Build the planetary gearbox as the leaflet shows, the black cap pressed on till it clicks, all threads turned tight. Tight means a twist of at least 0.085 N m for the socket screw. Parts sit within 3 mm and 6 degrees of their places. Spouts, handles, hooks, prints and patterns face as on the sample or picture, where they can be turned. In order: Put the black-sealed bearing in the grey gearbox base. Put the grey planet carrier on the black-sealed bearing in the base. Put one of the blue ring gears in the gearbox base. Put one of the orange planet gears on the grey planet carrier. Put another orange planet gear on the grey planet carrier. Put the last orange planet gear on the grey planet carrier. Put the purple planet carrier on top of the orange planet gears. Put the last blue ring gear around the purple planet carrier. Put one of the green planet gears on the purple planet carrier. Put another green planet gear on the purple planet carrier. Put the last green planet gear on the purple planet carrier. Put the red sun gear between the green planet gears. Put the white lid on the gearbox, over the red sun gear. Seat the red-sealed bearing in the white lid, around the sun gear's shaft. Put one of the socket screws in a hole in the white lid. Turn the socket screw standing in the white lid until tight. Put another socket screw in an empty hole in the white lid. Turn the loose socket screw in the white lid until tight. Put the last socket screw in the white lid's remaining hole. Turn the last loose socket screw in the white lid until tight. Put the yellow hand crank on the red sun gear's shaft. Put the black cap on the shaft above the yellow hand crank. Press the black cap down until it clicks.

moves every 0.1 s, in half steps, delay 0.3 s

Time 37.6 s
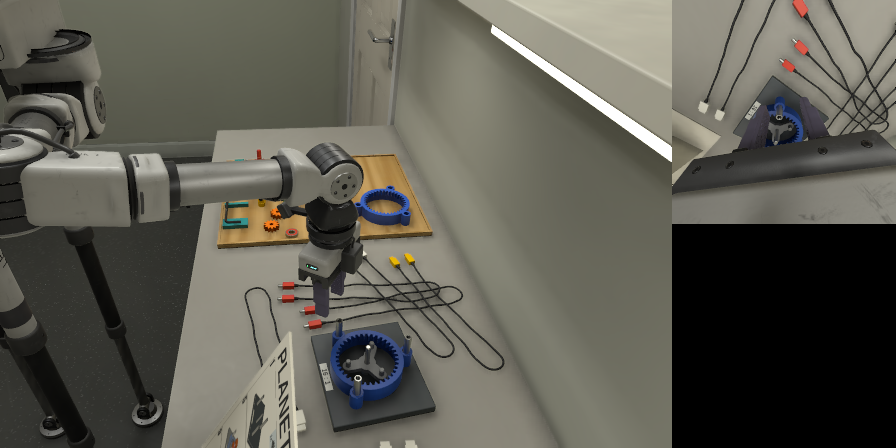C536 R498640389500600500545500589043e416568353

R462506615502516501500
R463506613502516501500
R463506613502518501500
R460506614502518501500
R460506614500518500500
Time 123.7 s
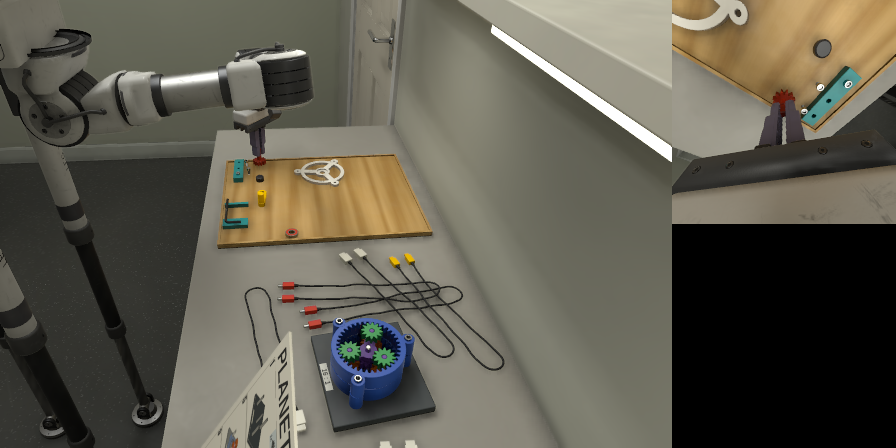C536 R451651531500600500443500418007e479573447

R536460406500510500500
R541480393500510500500
R542490391498510499500
R542496391497510501500
R542496391497510501500e463500387
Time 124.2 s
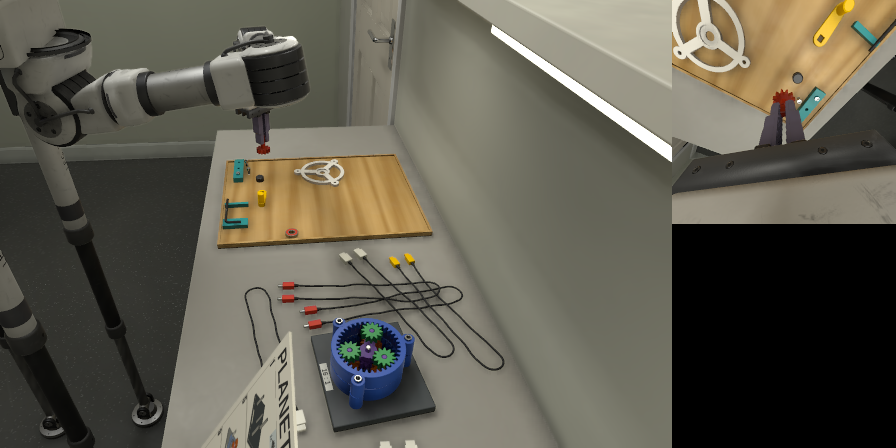C536 R458636515501600501438501421007e478564430

R542496391500510500500
R542496391500510500500
R542496391500510500500
R542496391498510499500
R542496391498510499500
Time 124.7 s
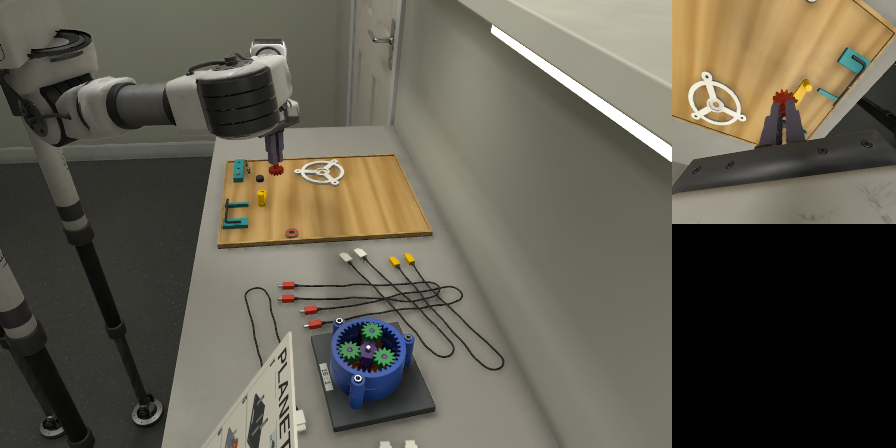C536 R468635487501600500431501427007e469563400

R543496389500510500500
R543496389500510500500e429512428
R542496391497510501500
R542496391497510501500
R542496391500510500500
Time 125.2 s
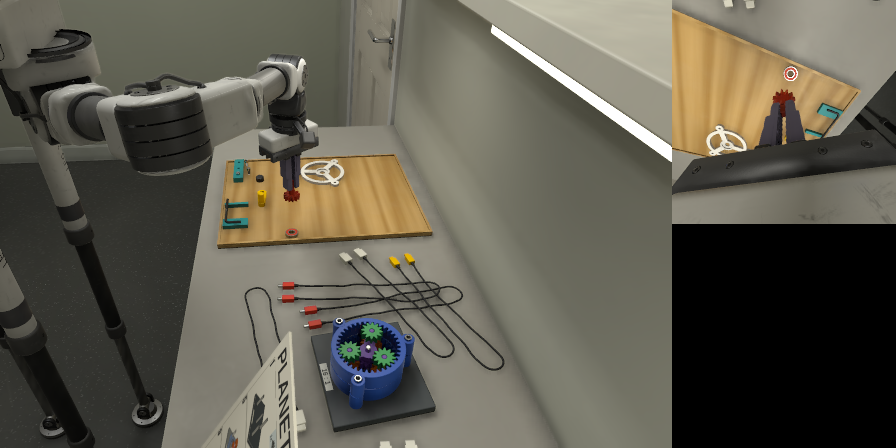C536 R479634459501600500425501434007e452563376

R542496391500510500500
R542496391498510499500
R542496391498510499500
R542494391498510499500
R542494391500510500500
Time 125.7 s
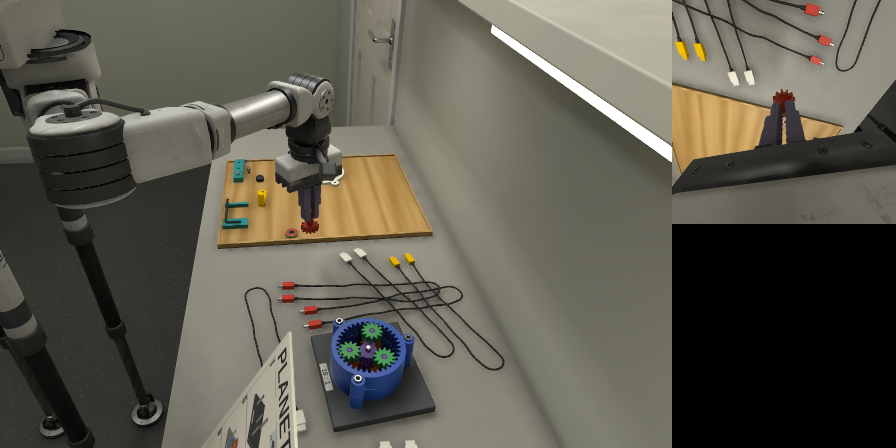C536 R490633431500600500420500440007e435565362

R542496391500510500500
R540496390500510500500e478516486
R540496390498510499500e487516491
R542498391498510499500e489508495
R541500393498510499500e498504499
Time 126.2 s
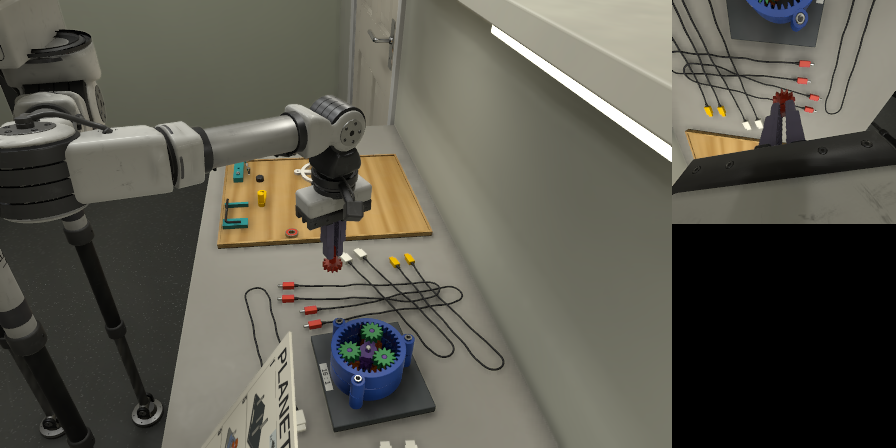C536 R501632403500600500415500448007e424565356

R539506396498510499500e506510501
R535514408498508499500
R525524437
R514526469500502500500
R505518491
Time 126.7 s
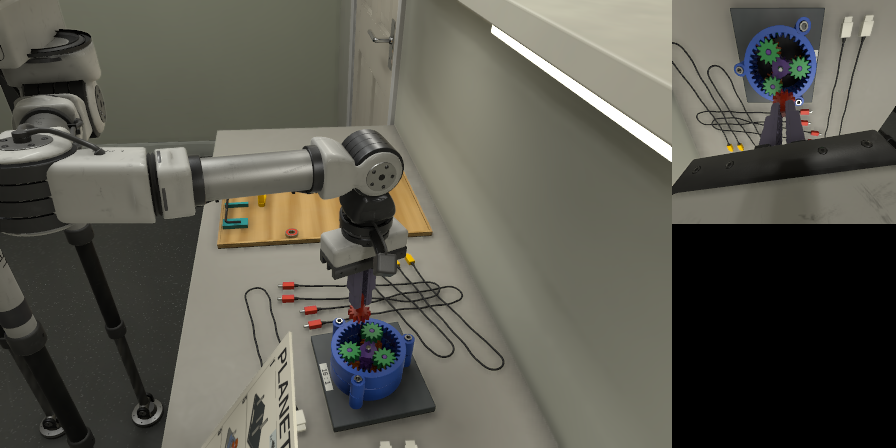C536 R512632375500600500410500456007e423569355

R501506498
hold
R500500500
hold
R500504500
R499508502
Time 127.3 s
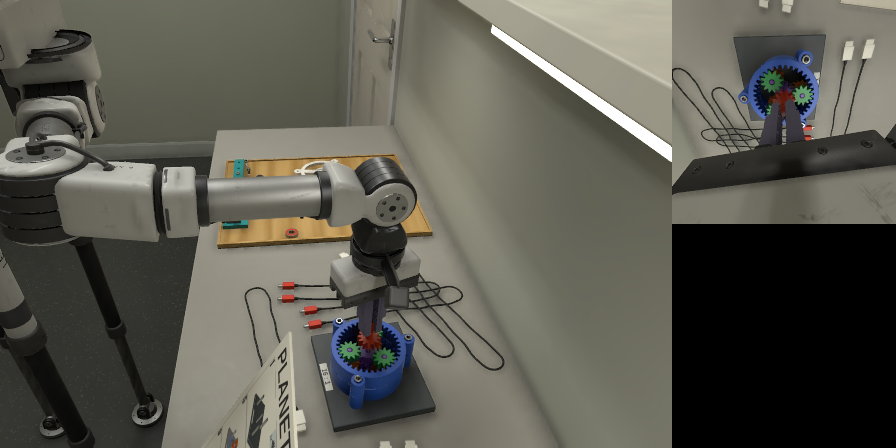C536 R514636369500600500410500457007e425572355

R500512500
R502512501
R502512501500504500500
R500512500498510499500
R498510499498516499500
R498508499500520500500
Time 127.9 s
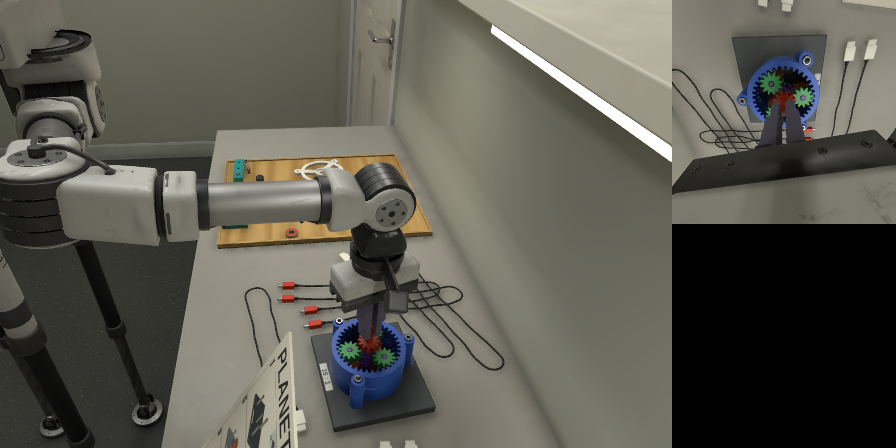C536 R514638369500600500410500457007e425573355

R500508500500522500500
R500506500500520500500
R500502500500514500500
hold
hold
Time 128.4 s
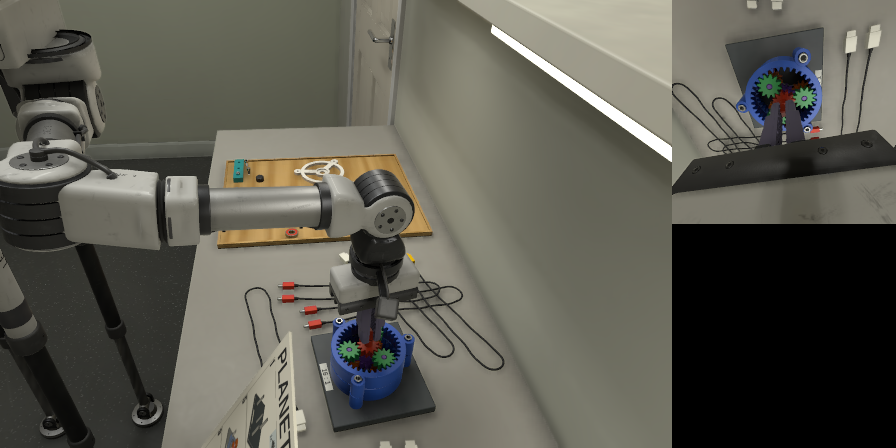C536 R514640369500600499405500470007e425573355

hold
R500504500
R500510500
R500516500
R501522498
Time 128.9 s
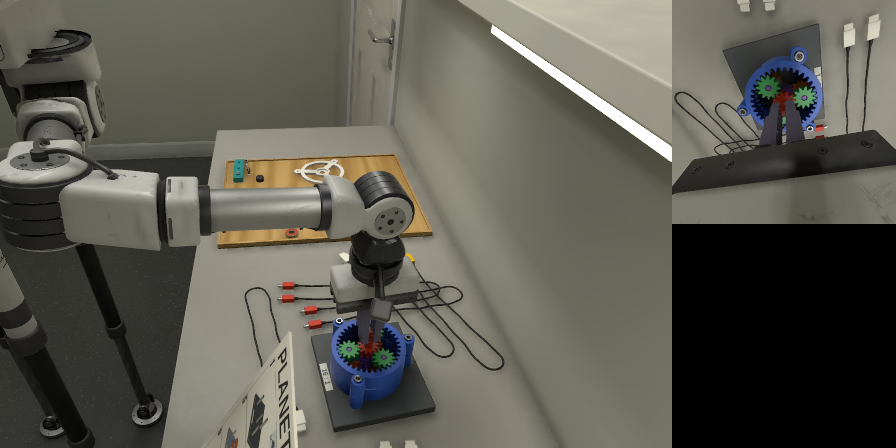C536 R514641369500600499403500476007e425573355

R501526498
R501530498
hold
hold
R500516500
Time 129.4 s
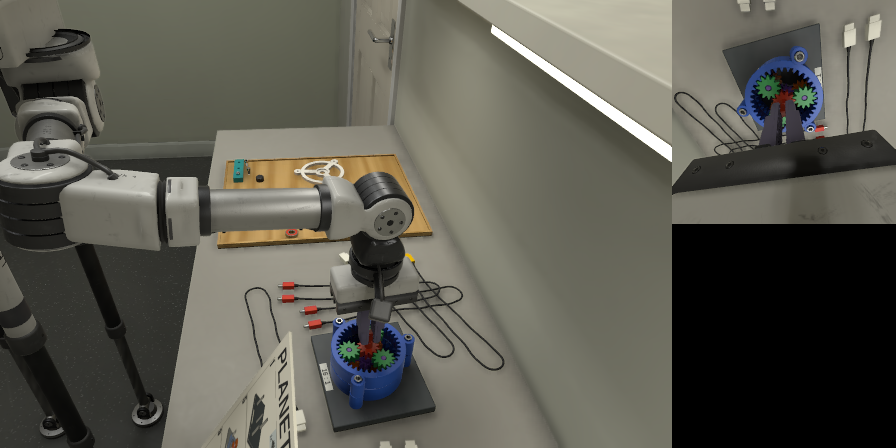C536 R514641369500600499403500476007e425574355

R500502500500500500510
R500500500500500500507
hold
hold
hold
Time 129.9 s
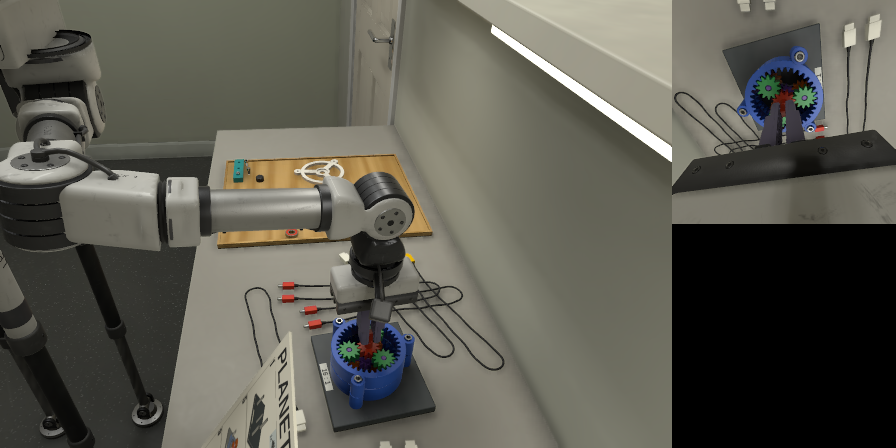C536 R514641369500600499403500476007e425574355

hold
hold
hold
R500480500
R499462506500498500500
R493456537500490500500
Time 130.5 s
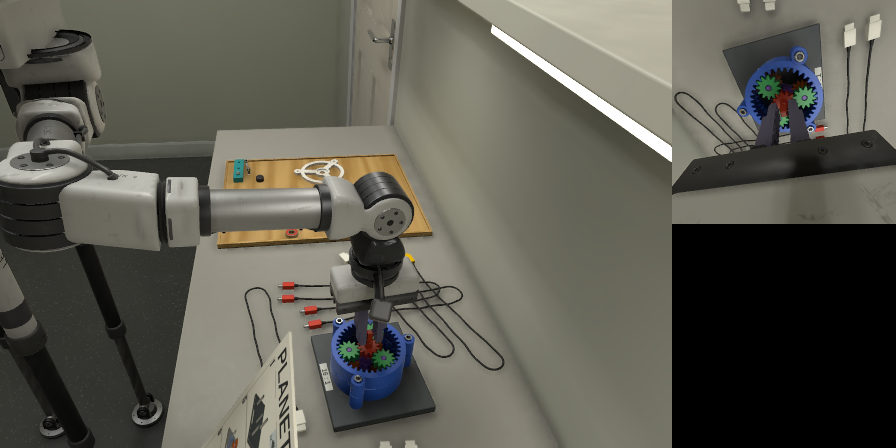C536 R514641369500600499403500476014e425574355

R484466575500482500500
R482482603500476500500
R481498614500472500506
R480508615502470501500
R480510615502470501500e528506512
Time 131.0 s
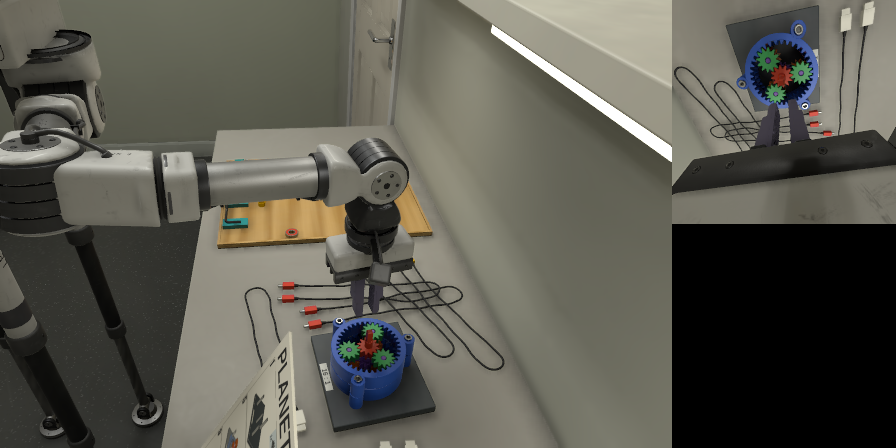C536 R512633379501600499405500468014e424569356

R480510615500470500500e535508515
R480510615500470500500
R480510615500472500500
R480510615502472501500
R480510615502470501500
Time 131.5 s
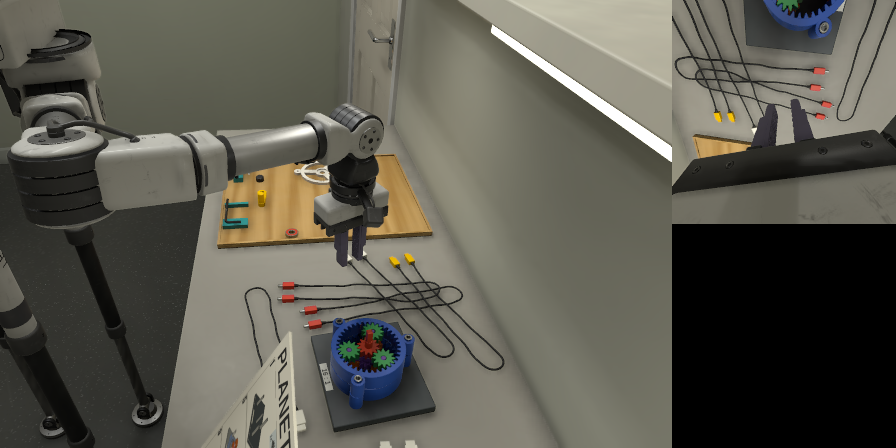C536 R507635409501600499417500444020e430568358

R480510615502470501500
R479510617500470500500
R479510617500470500500
R480510615500472500500e566512560
R480512615500472500500
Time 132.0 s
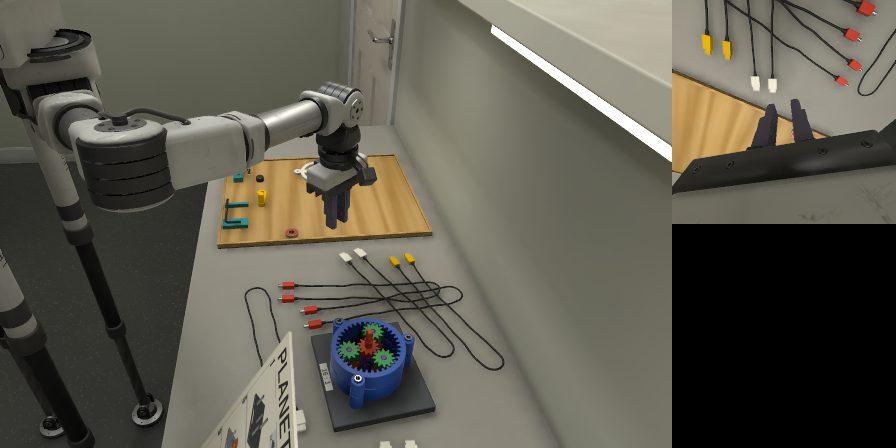C536 R501637438501600500434500425020e443569366

R480512615500470500500
R478510614502470501500
R478510614502470501500
R478510614500470500500
R480510615500472500500
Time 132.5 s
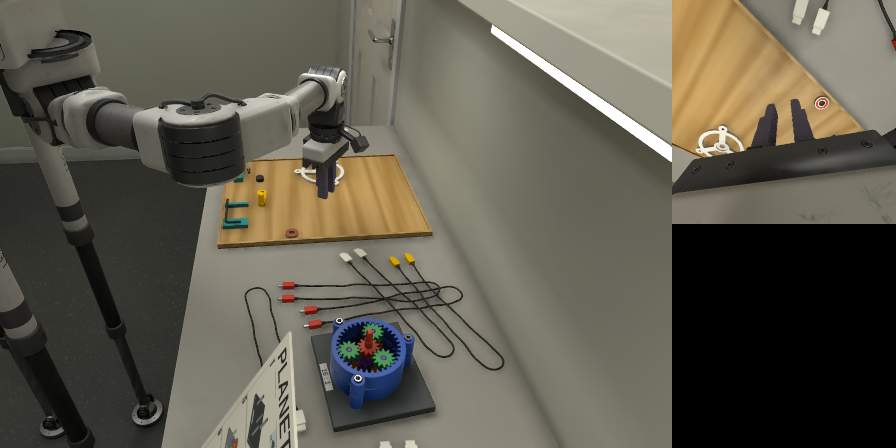C536 R496640468501600499457500410020e460571383

R480510615500472500500
R480510615500470500500
R479514613500470500500
R480524606503472499500
R482534594503476499500e517532590
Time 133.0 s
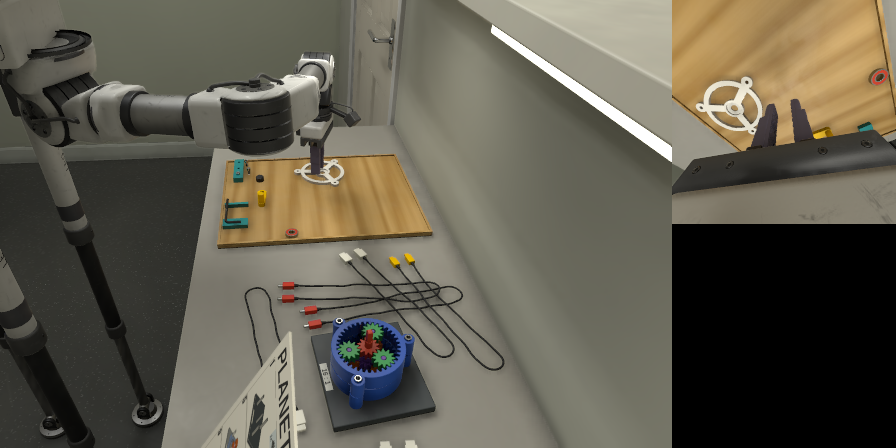C536 R490643498500600499481499402020e474573407

R489536562500484500500
R495534531500492500500
R500520509
R499508502
hold
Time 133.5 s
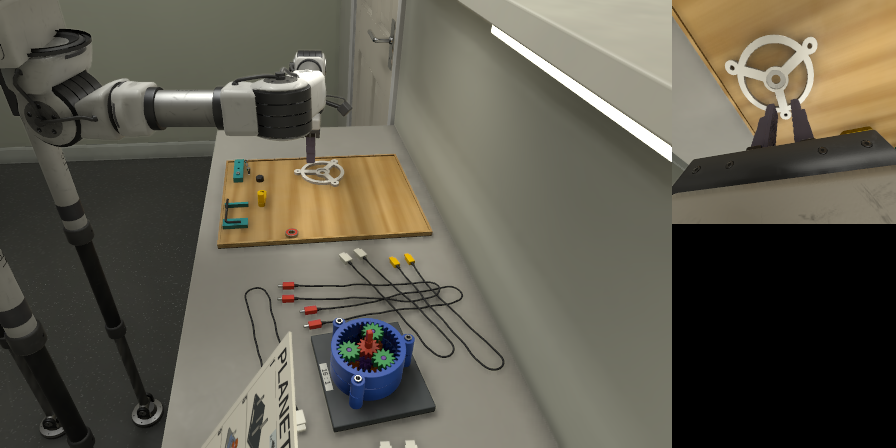C536 R486650520500600499502499400020e480578430

hold
R500520500
R500540500
R500542500500498500500
R500530500
R500514500
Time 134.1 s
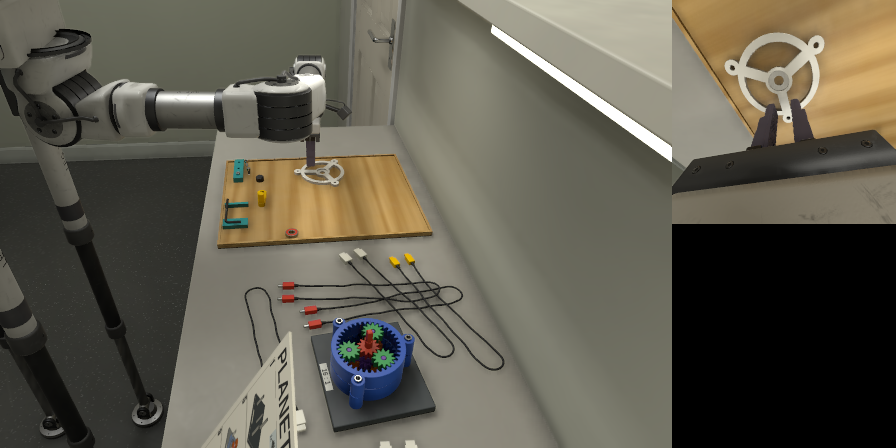C536 R486653520500600500502500400020e480580431

hold
hold
R500500500500500500480
hold
hold
hold
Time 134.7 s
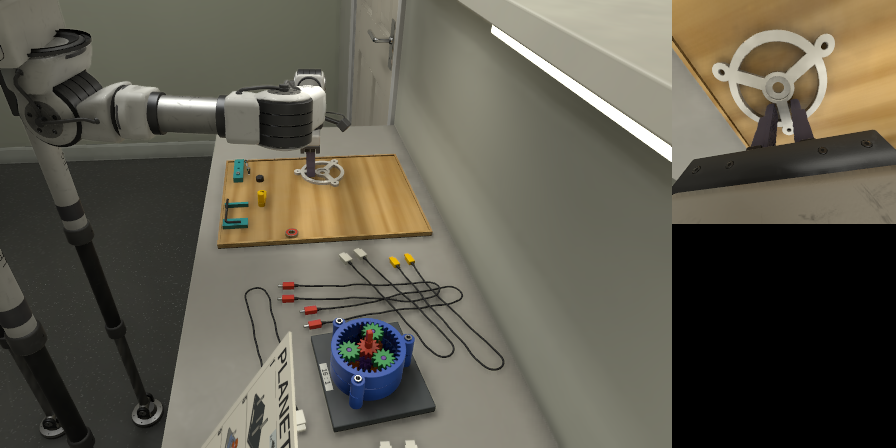C536 R486659521500600500503500400020e480584432

hold
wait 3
R500484500
R500464496500502500500
R502436483500506500500
R506422465500510500500
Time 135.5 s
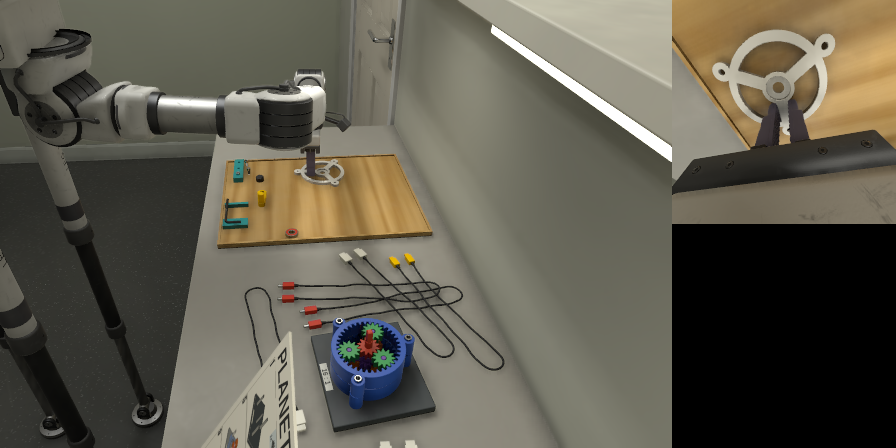C536 R486659521500600500503500400013e480584432

R512428432500516500500
R514450406500518500500
R518470390500518500500
R518482386499518502500
R518488386499518502500
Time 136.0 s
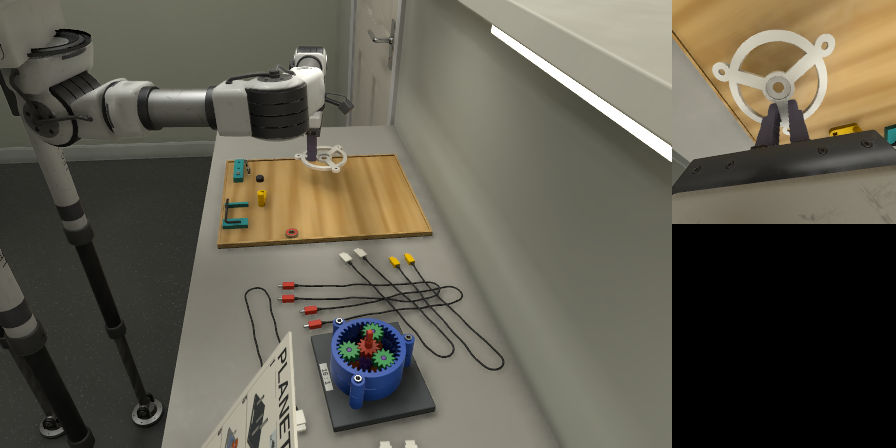C536 R487644511501600500494500400013e479575423

R518490386500518500500e455496403
R518490386500518500500e448496404
R518490384498518499500e444494411
R518488386498518499500e440492416
R519488386500518500500
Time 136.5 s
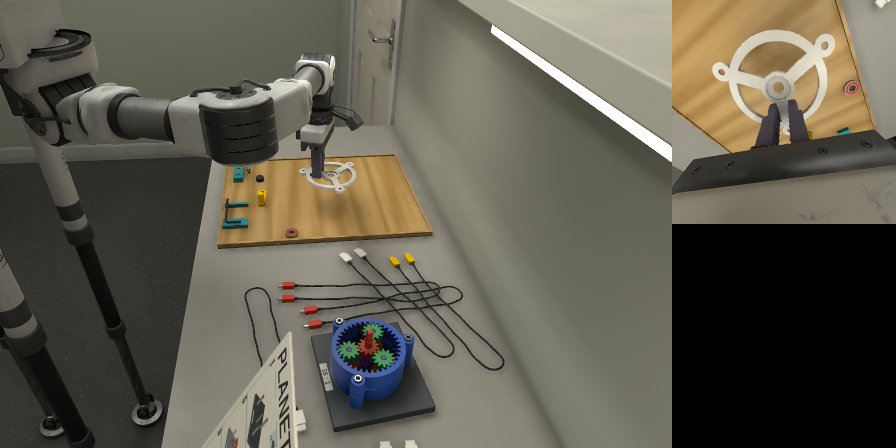C536 R492639481501600500478500402013e469571397

R518488386499518502500
R518488384499518502500
R518490384498518499500
R518490386498518499500
R518490386500518500500
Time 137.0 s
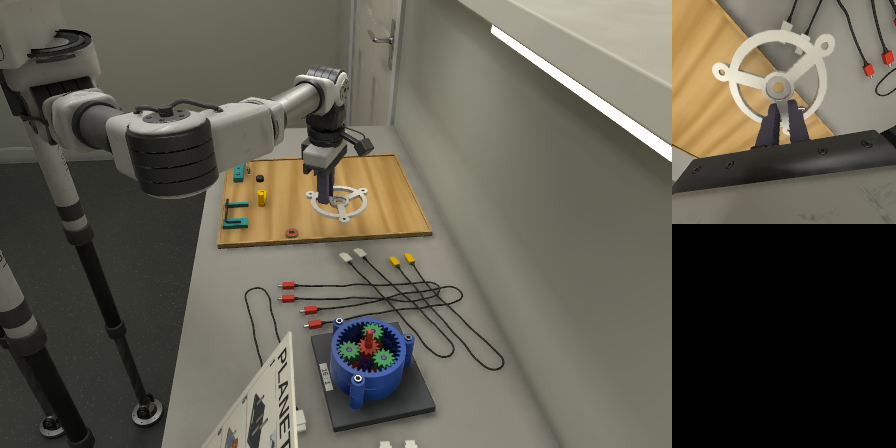C536 R497636452500600500463500407013e453570375

R518488386500518500500
R518488386500518500500
R518488386498518499500e449500472
R518488386498518499500e454502477
R518490386498518499500e459506479
